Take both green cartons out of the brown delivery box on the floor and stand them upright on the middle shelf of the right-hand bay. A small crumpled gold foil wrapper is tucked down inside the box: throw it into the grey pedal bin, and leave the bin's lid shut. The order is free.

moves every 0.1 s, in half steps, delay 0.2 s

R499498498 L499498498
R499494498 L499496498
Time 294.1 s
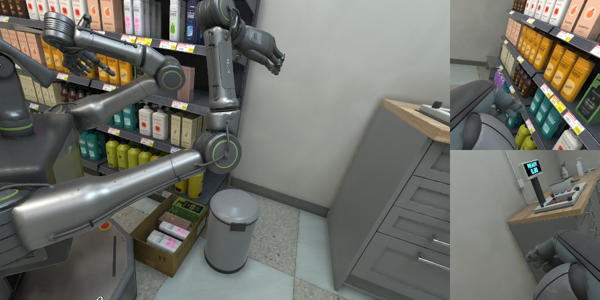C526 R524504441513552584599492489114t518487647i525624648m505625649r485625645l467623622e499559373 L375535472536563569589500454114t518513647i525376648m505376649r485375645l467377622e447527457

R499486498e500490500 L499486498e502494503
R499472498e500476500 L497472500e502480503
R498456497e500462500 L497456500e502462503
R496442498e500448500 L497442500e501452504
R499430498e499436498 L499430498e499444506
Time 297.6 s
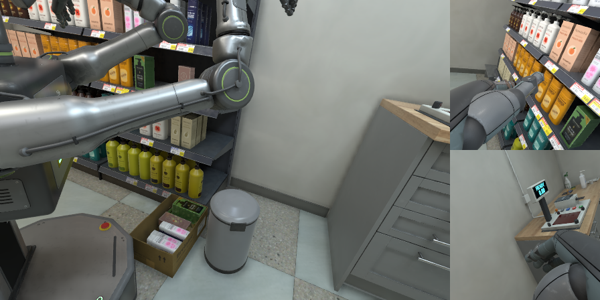C526 R524463441513552584599492489114t518487647i525624648m505625649r485625645l467623622e499518373 L375494472536564569589500454038t575382591i531332619m505320624r480333622l454356605e447486458

Lt488515517i504519516m501615506r505589518l506549523
Lt479521517i502528519m501617448r508618472l516591501
Lt475517512i501520512m501567427r507585430l518587456
Lt482511504r503531441l505545441
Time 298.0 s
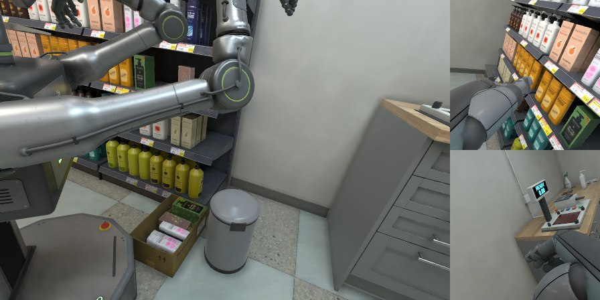C526 R524463441513552584599492489114t518487647i525624648m505625649r485625645l467623622e499518373 L375494472536564569589500454000t562391605i534351636m506415643r483398643l460389625e447486458

Li501502500l506508465
Lt498504501i501501500m500499496r500499493l504499491
L503498498r500499495l502499495
L540498499502500506500t500502500i500496498r500499496
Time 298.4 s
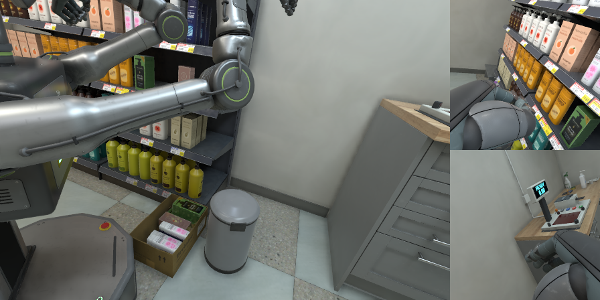C526 R524463441513552584599492489114t518487647i525624648m505625649r485625645l467623622e499518373 L375494472535564569589500454000t539405612i534372647m507453577r488457575l473457569e447486457

L587498501505502513500
L625506504508504519500
L642518506509506521500
L640530510510508520500
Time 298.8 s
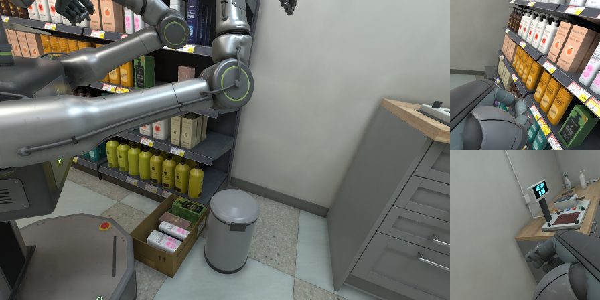C526 R524463441513552584599492489114t518487647i525624648m505625649r485625645l467623622e499518373 L383494473533564569588505454000t539408613i533374648m507452576r488455570l474456565e455501453

L637540513512510519500
L633548518512512519500
L630554520512514519500
L628558524511514517500
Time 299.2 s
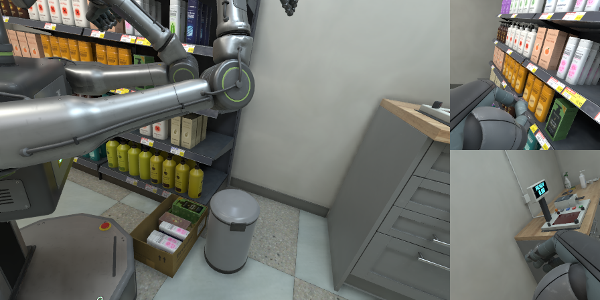C526 R524463441513552584599492489114t518487647i525624648m505625649r485625645l467623622e499518373 L406499475528563572585518451000t539408613i533374648m507452576r488455570l474456564e464535443

L627560526509516515500
L625564527508516514500
R497498500 L623566528507516512500
L622568529506516511500
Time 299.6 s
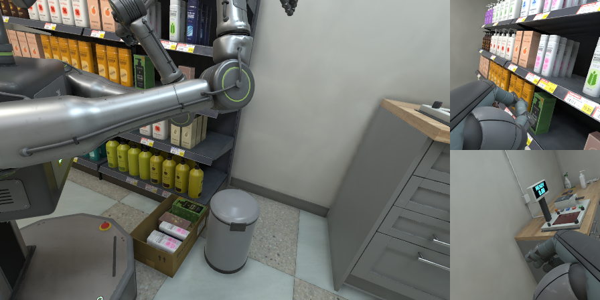C526 R524463441513552584599492489114t518487647i525624648m505625649r485625645l467623622e499518373 L427508479527562574579530446000t539408613i533374648m507452576r488455570l474456564e462563436

L620568531505516509500
L619570532503518510500
L617570530502518509500
L616572529500518510500
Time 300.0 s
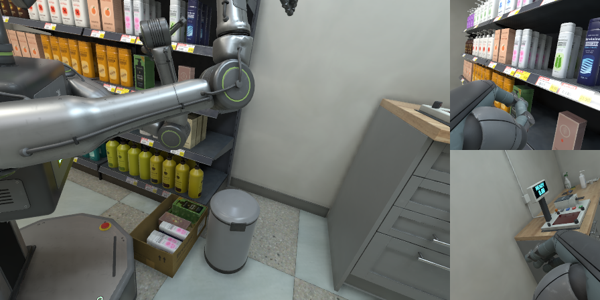C526 R524463441513552584599492489114t518487647i525624648m505625649r485625645l467623622e499518373 L448520484528562573572537441000t539408613i533374648m507452576r488455570l474456564e457582433

L617574526499516508500
L615578524497516510500
L614580520496516508500
L612584517493516508500
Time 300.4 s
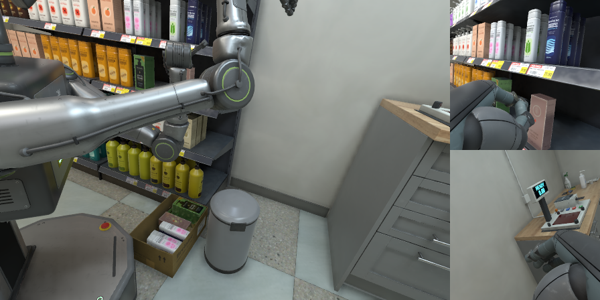C526 R524463441513552584599492489114t518487647i525624648m505625649r485625645l467623622e499518373 L467532488531564571564541435000t539408613i533374648m507452576r488455570l474456564e451593434

L609586514492516506500
L606590509491514507500
L602594507491514507500
L598598502489514506500
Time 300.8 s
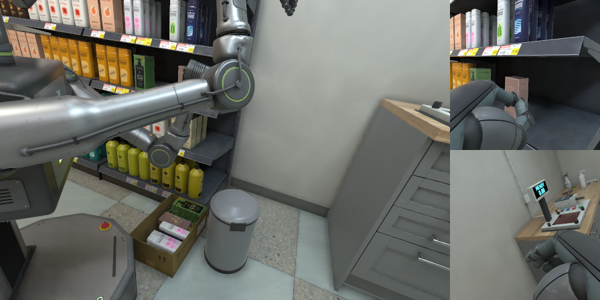C526 R524463441513552584599492489114t518487647i525624648m505625649r485625645l467623622e499518373 L486547491533568566557541429000t539408613i533374648m507452576r488455570l474456564e448600435

L593604499487512505500
L584608498484510505500
L576614497482508506500
L566620497482508506500
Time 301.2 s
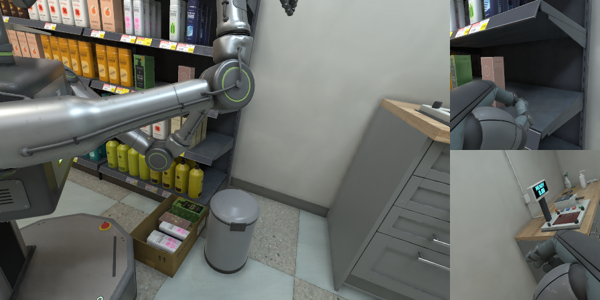C526 R524463441513552584599492489114t518487647i525624648m505625649r485625645l467623622e499518373 L502564491534573559551539423000t539408613i533374648m507452576r488455570l474456564e445604435

L558624496482506506500
L548628493481504505500
L542630492479502506500
L534632491477502506500
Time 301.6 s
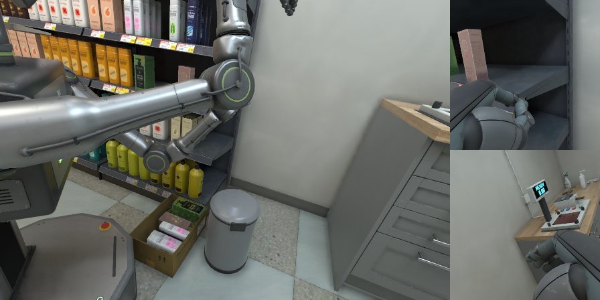C526 R524463441513552584599492489114t518487647i525624648m505625649r485625645l467623622e499518373 L513585489533580551547533418000t539408613i533374648m507452576r488455570l474456564e443607435

L525634490477500506500
L517636489475498507500
L509638488475496507500
L500638490475494510500
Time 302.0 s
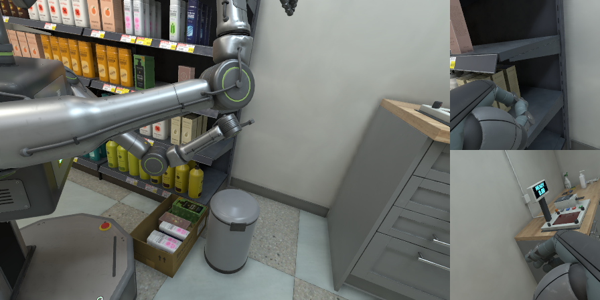C526 R524463441513552584599492489114t518487647i525624648m505625649r485625645l467623622e499518373 L519608487530587540546524414000t539408613i533374648m507452576r488455570l474456564e440610436

L490638490473494508500
L479636493473492508500
L468636495473492508500
L454632500476490508500
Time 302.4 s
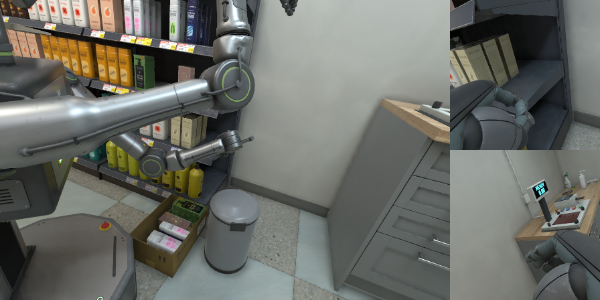C526 R524463441513552584599492489114t518487647i525624648m505625649r485625645l467623622e499518373 L519631485524593528548514413000t539408613i533374648m507452576r488455570l474456564e437614438

L443628501479488509500
L431622509481488508500
L420616512481486508500
L411610513483486508500
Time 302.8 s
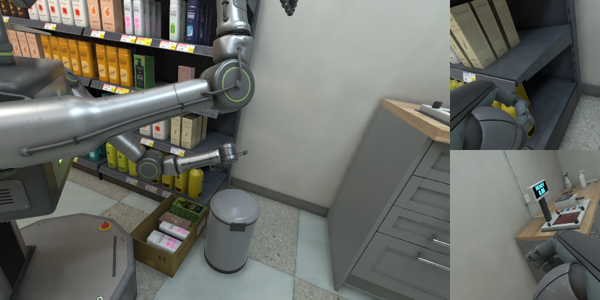C526 R524463441513552584599492489114t518487647i525624648m505625649r485625645l467623622e499518373 L511653485518597517552505415000t539408613i533374648m507452576r488455570l474456564e431621440

L406606513485486507500
L402602511486486508500
L398600509488486507500
L394596507488488507500
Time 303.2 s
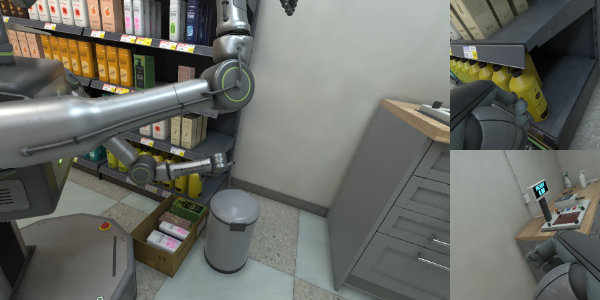C526 R524463441513552584599492489114t518487647i525624648m505625649r485625645l467623622e499518373 L497672486514599509559499419000t539408613i533374648m507452576r488455570l474456564e421630442

L390594502489488506500
L389590501489488506500
L386588497492486506500
L386586497492486506500
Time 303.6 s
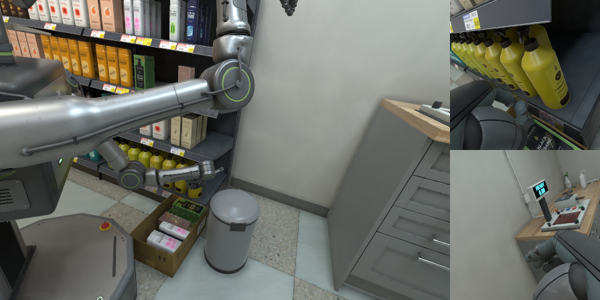C526 R524463441513552584599492490114t518487647i525624648m505625649r485625645l467623622e499518373 L480688487510599503565496424000t539408613i533374648m507452576r488455570l474456564e407639442

L384586494492486506500
L383582493492488506500
L386578490492488506500
L415554492
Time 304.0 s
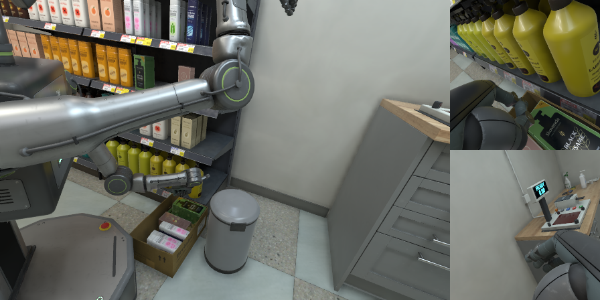C526 R524463441513552584599492489114t518487647i525624648m505625649r485625645l467623622e499518373 L461703486506600499570495429000t539408613i533374648m507452576r488455570l474456564e393646440

L451530495
hold
hold
hold
